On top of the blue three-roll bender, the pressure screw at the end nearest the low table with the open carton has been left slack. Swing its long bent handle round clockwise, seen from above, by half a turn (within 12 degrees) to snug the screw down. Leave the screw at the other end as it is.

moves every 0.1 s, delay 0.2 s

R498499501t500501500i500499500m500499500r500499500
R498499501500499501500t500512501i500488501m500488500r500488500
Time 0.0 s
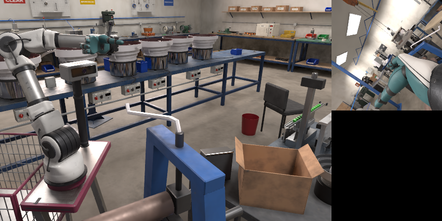C521 R451524469559496419419494441096t515488623i521606624m504606625r487607622e349533513

R498500501499498504500t500512501i500486501
R499501501498496508500t500514501i500487501m500488500r500489500
R499503501498494512500t500513500i500488500m500488500r500488500
R498504501497492515500t500512500i500489500m500488500r500488500
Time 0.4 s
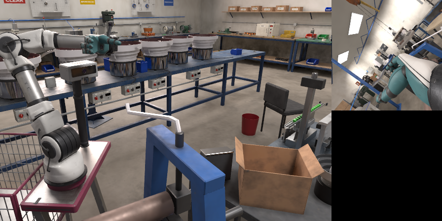C521 R451525469562500422422487438074t515503625i521590626m504593625r488593622e347534511

R497503501497490517500t500501500i500501500m500499500r500494500
R498504501497490517500t500511500i500496500m500497500r500495500
R498504501497490517500t500503500i500497500m500496500
R498504501497489516500t501512499i500492499m500495499
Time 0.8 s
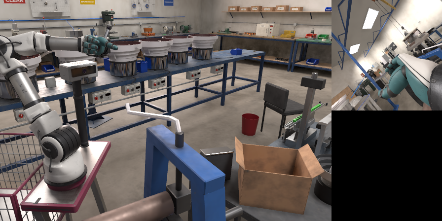C521 R451527470570511429435469431061t515510625i521585626m504586625r488584622e340536506

R498504501497488516500t500498500i500499500m500497500
R498505501496488516500
R499505500496487516500
R499505500497487515500t500498500
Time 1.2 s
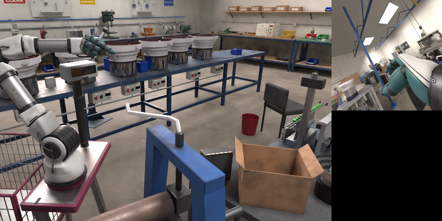C521 R451530470576525440456453424051t515515625i521580626m504581625r488581622e331540497

R500505500497487515500
R500505501497487514500
R500506500497486514500
R501507500497485513500
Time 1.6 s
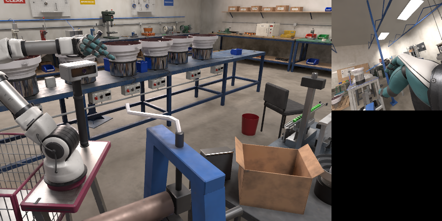C521 R452533470579540454482443420053t515513625i521580626m504581625r488581622e325544485

R502507500496485513500
R502507501496485512500
R503508501496485512500
R503509501496484512500
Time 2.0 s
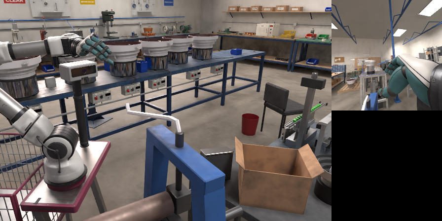C521 R453537471578554468511438423053t515513625i521580626m504581625r488581622e321548471

R504510501496484511500
R505510501496484511500
R507511501496484510500
R508512501495483510500
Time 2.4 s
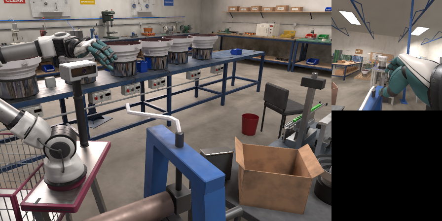C521 R455542471574565482539438432053t515513625i521580626m504581625r488581622e322551457

R508513502495483509500
R508514502494483509500
R509514502494483508500
R510515503494483507500
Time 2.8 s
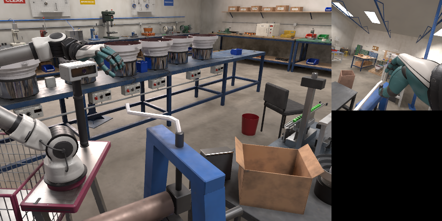C521 R459549472567574495562440449053t515513625i521580626m504581625r488581622e326554441

R511516503493483506500
R512516504492482506500
R512517503491482506500
R512517503491484505500
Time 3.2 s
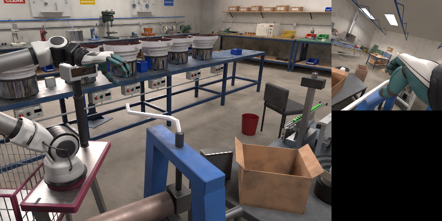C521 R464556473559580503578443473053t515513625i521580626m504581625r488581622e334557426

R513517504490484504500
R514518504489484504500
R513518504488484503500
R513517504487484502500
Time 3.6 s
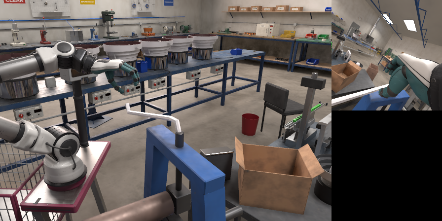C521 R470565474552585504585448504053t515513625i521580626m504581625r488581622e345559414

R513517504486485502500
R512517503486486502500
R511515503485487501500
R510514503485488501500
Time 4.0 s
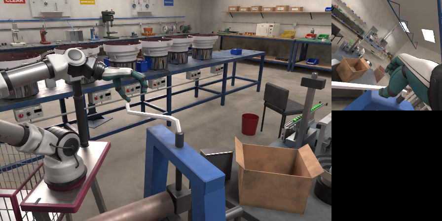C521 R475572474549587498584453529053t515513625i521580626m504581625r488581622e356562404

R509514503484489500500
R507511502485491500500
R505508502487493500500
R503505502491496500500
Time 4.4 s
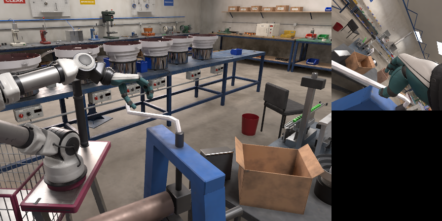C521 R479578474550586487577463551053t515513625i521580626m504581625r488581622e365562401

R501503501494497499500
R500500501496498499500
R499499501
hold
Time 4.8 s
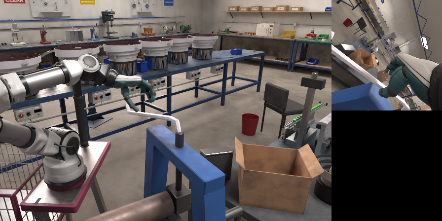C521 R481580474551584481574468559053t515513625i521580626m504581625r488581622e368561400

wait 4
R498497502
hold
R498498502
hold
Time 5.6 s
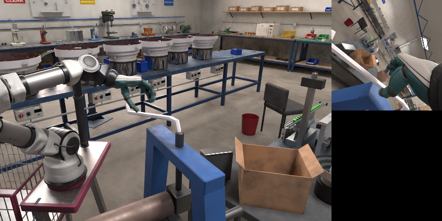C521 R480580474551584481574468559053t515513625i521580626m504581625r488581622e368561400

hold
R502503500t500505500i500495500m500495500r500495500
R506509497
R510515495t500505500i500495500m500495500r500495500e505503496
R511518494t500504500i500494500m500495500r500495500e506503496
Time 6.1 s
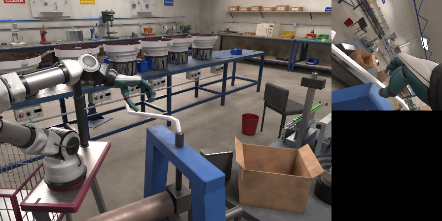C521 R482582474551584481574468559046t515516625i521577626m504577625r488578622e368561400

R512520495t500504500i500494500m500495500r500495500e506501498
R511518496t500504500i500494500m500495500r500495500
R508513497t500505500i500493500m500495500r500495500
R504508499t500505500i500493500m500495500r500495500
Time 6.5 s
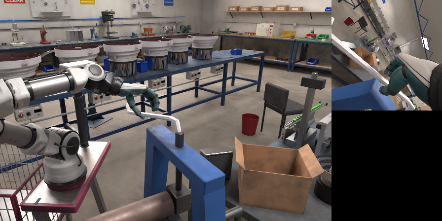C521 R486589471551584481574468559036t515520625i521571626m504572625r488572622e370561399

Rt500505500i500493500m500495500r500494500
Rt500505500i500493500m500495500r500494500
R499498501t500505500i500493500m500495500r500494500
Rt500505500i500493500m500495500r500494500
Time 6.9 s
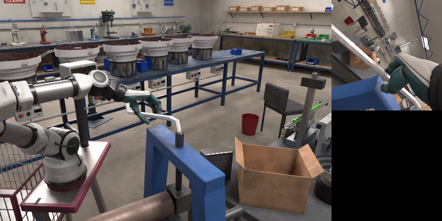C521 R488592470551584481574468559022t515527625i521561626m504565625r488565622e371561399

Rt500505500i500493500m500495500r500499500
Rt499505500i500497499m500495500
Rt499506500m500494500r500500499
Rt500506500m500494500
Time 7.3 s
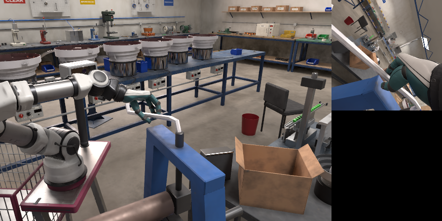C521 R489592470551584481574468559010t515533625i521557627m504559626r487562622e371561399

R499499501500501500500t500506499m500499499
R501498503501502500500t500506500
R505498505503504500500t501506498i500495499m500496499r500499500
R513498509505507499500t502513495i499493497m500494498r500498499
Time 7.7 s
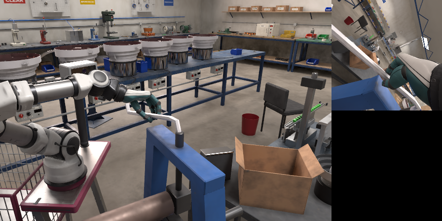C521 R489592470551584481575468558004t515537625i521556626m504556626r487563622e371560400

R521498513507511498500t502519492i499490496m500493497e515470523
R528498514509514498500i499492497m500495498r500498499e522466528
R532497514510515497500m500497499e529467529
R535497512510516496500e534470528
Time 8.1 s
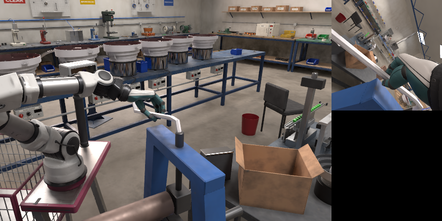C521 R497593474549585482582462543000t515539624i521553625m504553625r487561621e377549408

R537497509511517495500i500491496e538474526
R538496506510517495500t502515494e538478525
R538496503510517495500e538481525
R538496499509517495500e536484525
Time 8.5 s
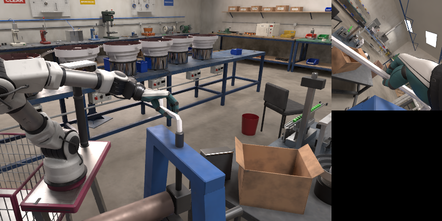C521 R510593477549585483587454519000t515540623i521553625m504551624r487560621e392538420

R539496496509517494500i499492497m500498499e535486526
R539496492509517494500e534489524
R538495489510516494500e533493521
R536495486510516494500e532497516
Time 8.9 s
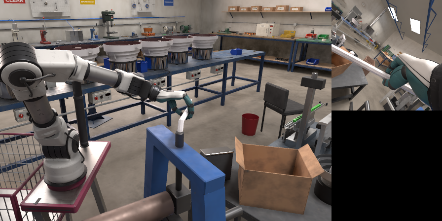C521 R527593475551584482584447492000t515540623i521553625m504550624r487560621e407532430

R535496483509517495500e533501512
R533496480509517495500e533505507
R531496477509517495500e532508502
R527496476509517496500e529510499
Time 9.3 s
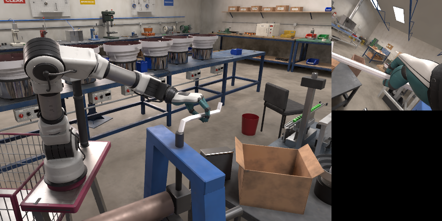C521 R542593468553583481575444465000t514540623i521552625m504549623r487560621e420532435

R525496474509518496500e529511498
R522496474509518496500
R520496472509518497500
R517496472508518497500t505516495
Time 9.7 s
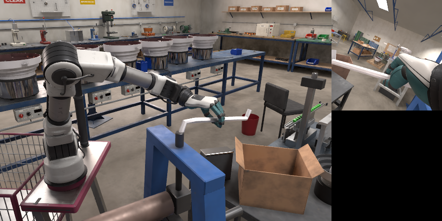C521 R552593457553582479560446440000t513539623i521552624m504549623r487560621e431537434

R515497472508518497500
R512497472509518497500
R509497472509518498500
R508497472509518498500
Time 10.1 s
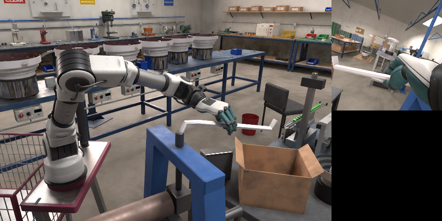C521 R559593443551583476537454419000t512539624i521552624m504549623r487560621e438541433

R506497472509518498500
R504497473509518498500t507517494
R502497473509518497500t505516494
R501497473509518497500
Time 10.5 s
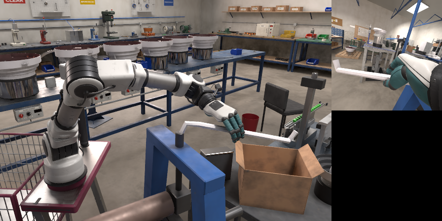C521 R561593432548584474516463409000t512539624i521552624m504549623r487560621e444545431

R499496473509518497500
R498496474509518497500
R496496475510518497500
R494496476510518497500
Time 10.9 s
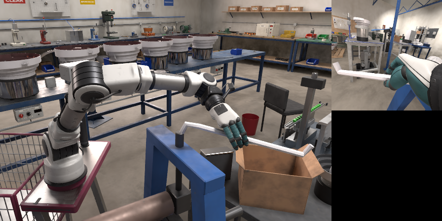C521 R560594421545585473490475404000t510539623i521552624m504550623r487560621e448549430

R493496476510517497500
R492496476510517496500
R490496476510518496500
R489496477510518496500
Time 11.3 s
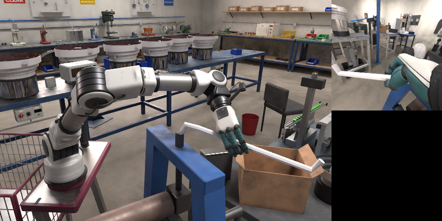C521 R557594410543586473462490408000t510540623i521553625m504550624r487560621e450552427

R487496478510517495500
R486496479509517494500
R485495479509517494500
R484495481510517494500e497502494
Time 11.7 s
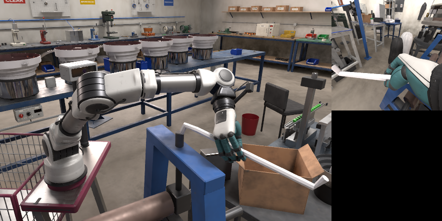C521 R553594403543586473442503418000t510540623i521553625m504550624r487560621e450554424

R483495481510517494500
R481495482509517493500
R481495484509517492500
R481495485508516492500
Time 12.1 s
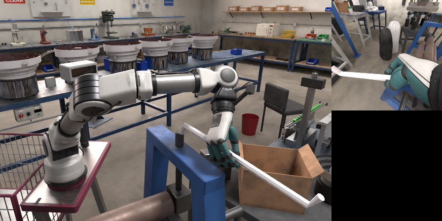C521 R546594395544585473425519436000t510540623i521554625m504550624r487560621e448555422

R482495487507514493500
R484495490506512494500
R487495492505509495500t506514495i499489495
R490495495503506497500
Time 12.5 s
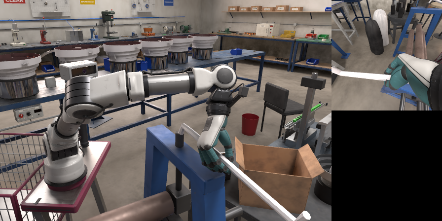C521 R539594389548583471416534458000t510540623i521555625m504550624r487560621e443555418

R491495495502504498500
Rt507517494i499492497
R493495496
hold
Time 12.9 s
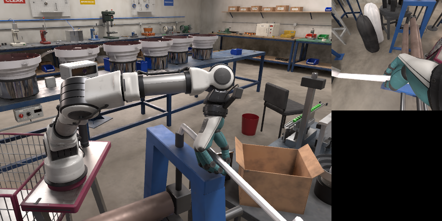C521 R538594389549582470414538464000t509537623i521552624m504550623r487560621e442555417

hold
R493494497t504510498i500496499
R492493497t500501500i500501500m500501500
R492492497t500499500i500502500m500503500r500502500
R493492498t502499499i500504500m500505500r500505500
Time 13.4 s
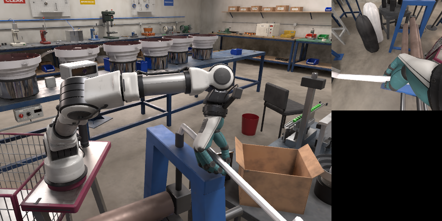C521 R537593388548582470414537464003t507533624i521553625m504549623r487560621e442554417

R494492500t506496499i500512500m500513501r500510500
R493490501t509485499i500518501m500524502r500520501
R491486502t511485499i500520501r500515501
R490481503t510487498m500514500r500507501
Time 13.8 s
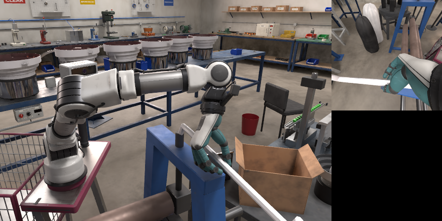C521 R535590387549582469414538465028t509521624i521564625m504564624r487571621e440553417

R486474504t502499500m500505500e491488507
R483469505t499504501m500502500r500499500e487481514
R481467505t497505501e485478518
R480467505e485481515
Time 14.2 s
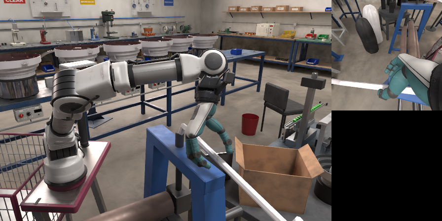C521 R529579389549582470415538465049t516514624i521577626m504577625r487578622e436548420

R477467505
R476469505t500501500
R474471506e479481517
R473474506e478480520
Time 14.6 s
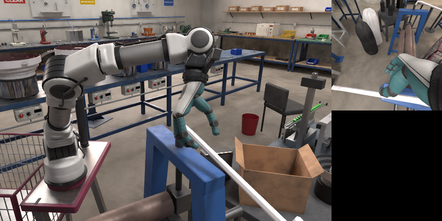C521 R520567390549582470415538465047t515515624i521577626m504577625r487578622e428540426

R477479506e481485515
R483485504
R490492503
hold
